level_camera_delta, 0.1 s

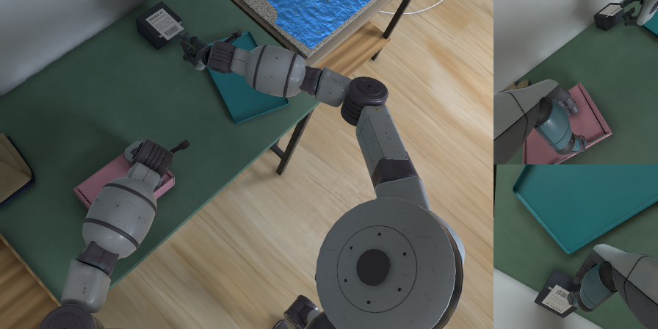R -53 1429 1062, -70 14 70, 10 99 -10, 10, tips 22 37 154, 23 79 155, 9 54 93. L -129 1408 564, 15 97 -17, 67 -23 -71, 56, tips 21 -20 153, 30 -95 154, 6 -97 155. Base. Camera 1509, 11 91 39, 99 -11 0

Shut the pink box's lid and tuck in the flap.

R498504502500500500501t500500500i500500500m500500500 L499509501498500499509t500500500i501483500m500498501 B500500500
